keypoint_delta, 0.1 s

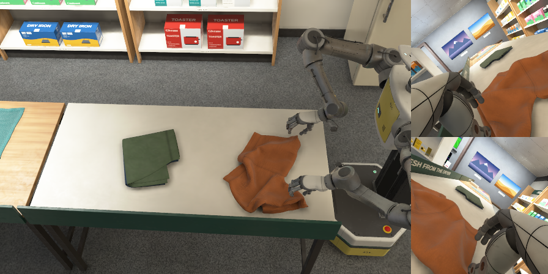R 371 1597 1241, -33 94 3, -94 -34 9, 44, tips 14 21 134, 25 80 135, 7 81 135, -11 81 131. L 337 1582 905, -34 94 4, 94 34 -10, 44, tips 14 -20 134, 25 -81 135, 7 -81 135, -11 -81 131. Base. Camera 1693, -3 79 61, 100 4 0

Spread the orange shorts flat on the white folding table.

R490478501503499500511505502t500500500i500500500m500500500r500500500 L482474504503500501511505503t500500500i500500500m500500500 B500500500
